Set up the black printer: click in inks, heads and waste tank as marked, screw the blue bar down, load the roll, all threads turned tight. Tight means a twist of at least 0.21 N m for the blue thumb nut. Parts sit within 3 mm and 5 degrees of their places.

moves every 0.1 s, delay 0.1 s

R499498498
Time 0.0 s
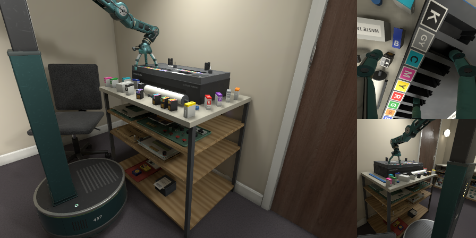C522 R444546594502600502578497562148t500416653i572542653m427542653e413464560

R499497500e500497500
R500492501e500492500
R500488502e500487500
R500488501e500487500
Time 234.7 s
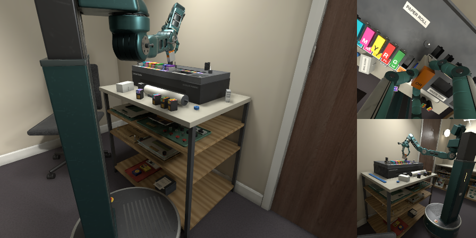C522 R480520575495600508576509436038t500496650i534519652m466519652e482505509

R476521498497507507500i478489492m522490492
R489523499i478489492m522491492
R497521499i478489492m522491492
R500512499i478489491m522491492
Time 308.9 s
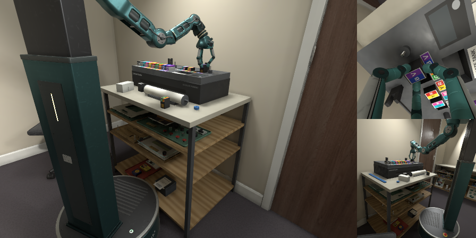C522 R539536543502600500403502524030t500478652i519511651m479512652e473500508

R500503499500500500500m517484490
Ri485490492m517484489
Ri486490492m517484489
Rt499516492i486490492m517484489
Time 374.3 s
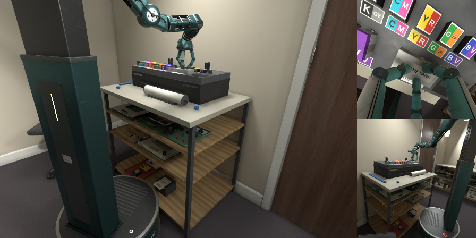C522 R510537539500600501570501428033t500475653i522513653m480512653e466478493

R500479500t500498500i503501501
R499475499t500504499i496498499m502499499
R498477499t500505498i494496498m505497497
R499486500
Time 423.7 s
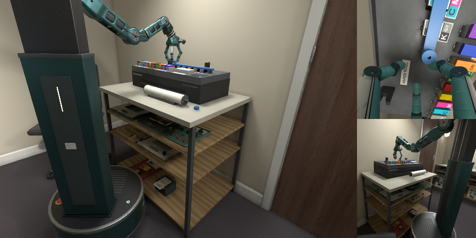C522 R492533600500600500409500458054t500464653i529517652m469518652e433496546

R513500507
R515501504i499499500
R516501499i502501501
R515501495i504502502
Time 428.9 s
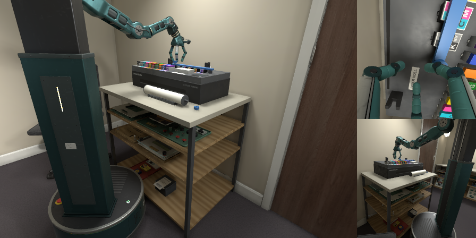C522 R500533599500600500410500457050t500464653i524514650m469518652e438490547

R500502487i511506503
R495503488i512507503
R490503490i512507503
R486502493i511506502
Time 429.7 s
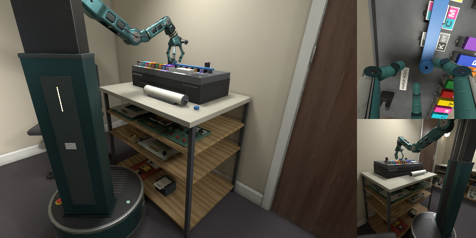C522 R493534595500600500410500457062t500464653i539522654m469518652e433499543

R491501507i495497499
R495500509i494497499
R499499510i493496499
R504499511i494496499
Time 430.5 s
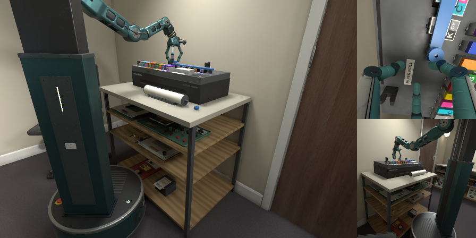C522 R494534602500600500409500458053t500464653i527516652m469518652e435492548

R518502494
R513502490i503502501
R509502488i506503502
R505502487i508505502
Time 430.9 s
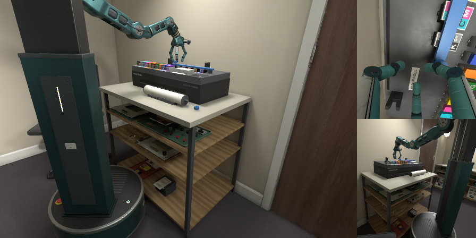C522 R500534600500600500410500457049t500464653i523513650m469518652e438490547

R501502486i510506503
R496503487i512507503
R491503489i513508503
R486503493i512507502
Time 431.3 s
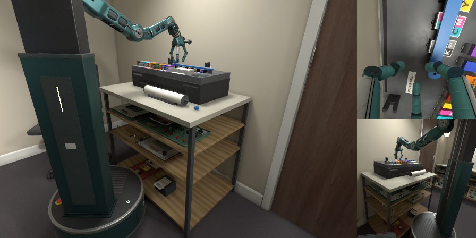C522 R500534595501600500410501457054t500464653i529517652m469518652e437494544

R481503496i510506502
R480502501
R483501504i499500500
R489501505i497498499
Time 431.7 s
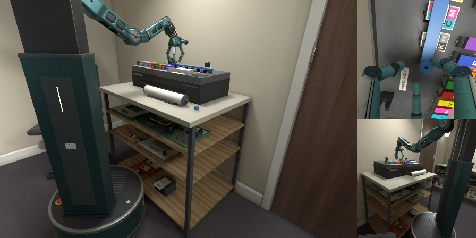C522 R492534595500600500410500457062t500464653i539523654m469518652e433499543

R493501506i495497499
R496500508i494496499
R499499510i494496499
R504499511i493496499
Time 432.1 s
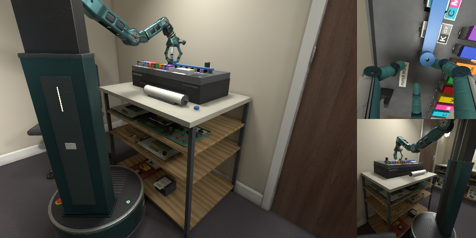C522 R491535598500600500410500457059t500464653i536521653m469518652e432498545

R508500511i493496499
R513500508i493496499
R517500505
R518501499i497498499
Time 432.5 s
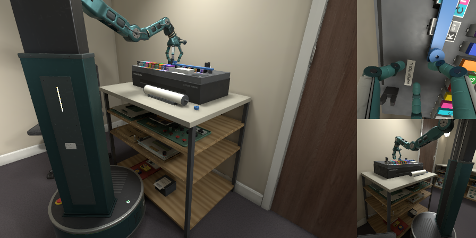C522 R495534602500600500409500458053t500464653i528516652m469518652e435492548

R516502494i501500500
R512502490i503502501
R509502488i506504502
R505503487i508505503
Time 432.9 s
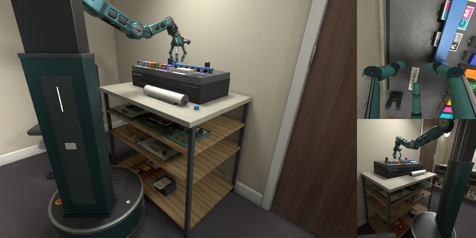C522 R500534600500600500410501457050t500464653i524514650m469518652e438490547

R501503486i510506503
R496503487i512507503
R491503488i513507503
R486503491i512507503
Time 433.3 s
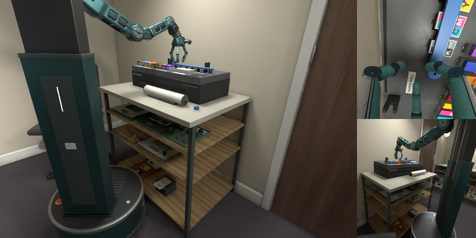C522 R500534595501600500410501457055t500464653i530517652m469518652e437494544

R482503494i509505502
R486502498
Ri500500499
R501501499i496498499
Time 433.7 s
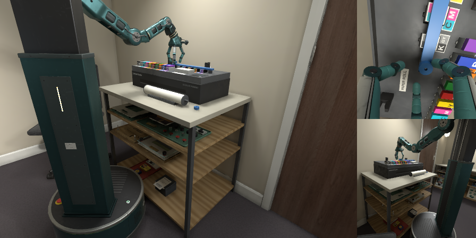C522 R495535594501600500410501457061t500464653i539522654m469518652e434499543

Ri494496499
Ri493496499
Ri493496499
R498499501i492496498
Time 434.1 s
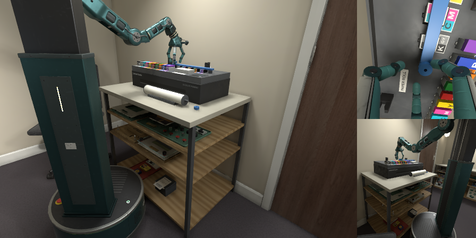C522 R495535593500600500410500457059t500464653i536521653m469518652e434499543

R497500503i492495498
R495500504i492495498
R494499505i491495498
R493499506
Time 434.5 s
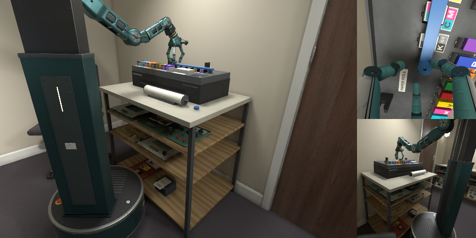C522 R494535594500600500410500457059t500464653i535520653m469518652e434499543

R493500506i490494498
R493500507i489494497
R494500507i489493497
R496500507i489493497
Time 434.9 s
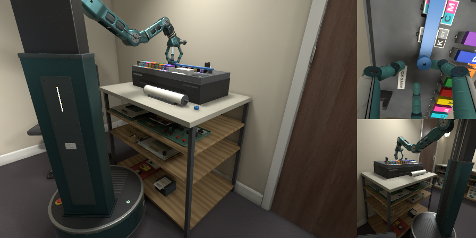C522 R491535596500600500409500457056t500464653i532518652m469518652e432500544

R498500507
R500499508
R501499508
R502500507i497498499
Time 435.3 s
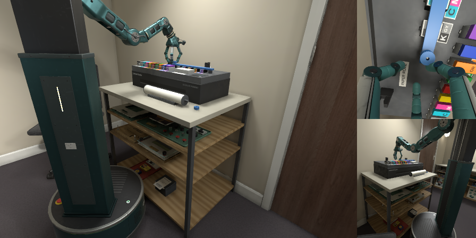C522 R491535598500600500409500458051t500464653i525515651m469518652e432498545

R503500505i499500500
R504501504i502501501
R505500504i504502501
R506501504i505503501
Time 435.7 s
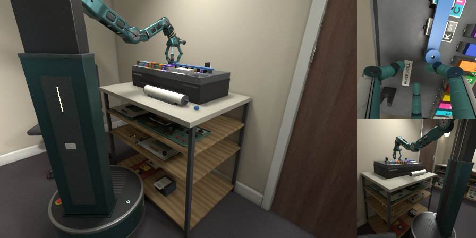C522 R492534600500600500409500458051t500464653i525514651m469518652e433496547

R507501503i506503502
R508501502i506504502
R509501500i507504502
R509502499i507504502
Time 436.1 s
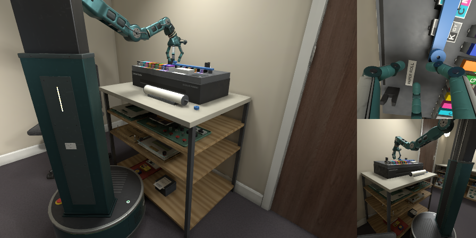C522 R494534602500600500409500458052t500464653i526515651m469518652e434493548

R508502498i508505502
R508503496i509505502
R508503495i510506502
R508503494i511507502
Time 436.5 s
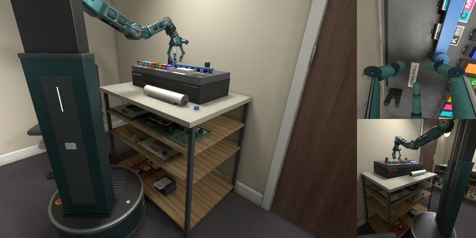C522 R496534602500600500409500457052t500464653i526515651m469518652e436491548

R508503494i513507503
R507503493i514508503
R506504491i514508503
R504504490i515508502
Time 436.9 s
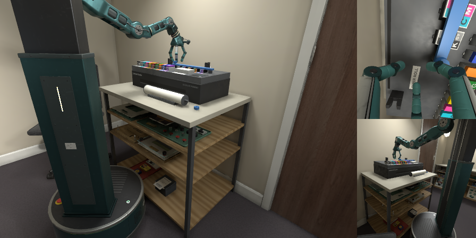C522 R499534601501600500410501457053t500464653i527516652m469518652e437490547

R503504490i515509502
R502504491i516509502
R501504490i516509502
R499504489i516509502
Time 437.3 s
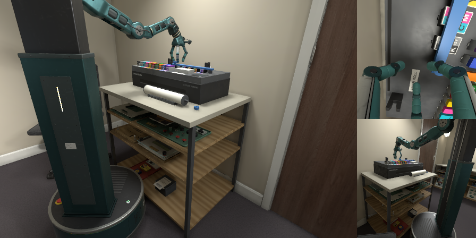C522 R501534599501600500410501457055t500464653i530517652m469518652e438490546

R497504489i516509502
R497502492i508505501
R497501494i502501501
R497501495i497498500
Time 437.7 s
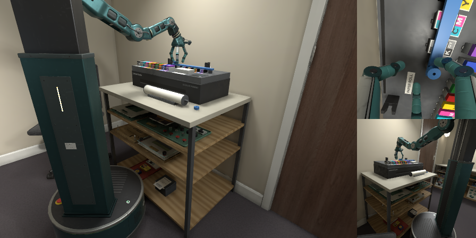C522 R500535595500600500410500457065t500464653i544525654m469518652e437494544

R496501495i495497500
R497501496i493496499
Ri493496499
Ri493496499
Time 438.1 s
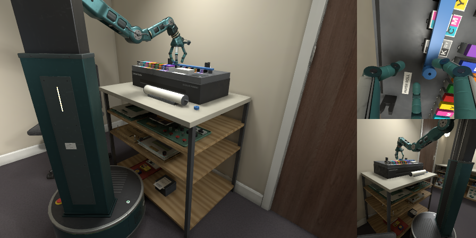C522 R499535594500600500410500457060t500464653i537521653m469518652e436496543

Ri494497499
hold
Ri495497499
Ri495497499
R503500500i494497499
R506499499
